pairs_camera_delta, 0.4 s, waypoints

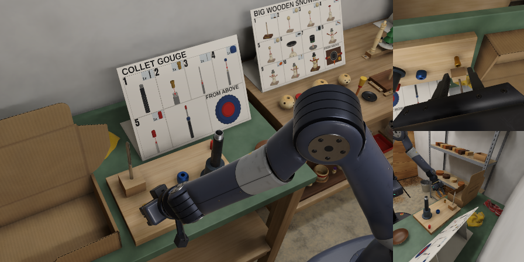R -111 189 988, -43 20 88, -77 44 -47, 44. Camera 959, 4 -69 -72

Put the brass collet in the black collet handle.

position x=-4 y=+1 z=+10 rotation rx=-0.1 ry=+0.2 rz=-0.4 grip=-4
